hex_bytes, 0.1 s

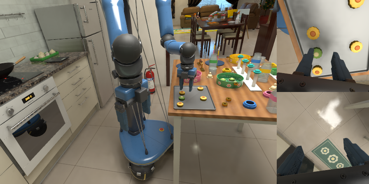R -40 319 412, 0 100 0, 68 0 73, 94. L 231 448 814, 0 100 1, 85 0 -53, 43. Base. Camera 519, -5 48 88, 99 10 0

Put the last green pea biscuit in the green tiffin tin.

8008008008008008000007C67DA85B8008008008C3800800800
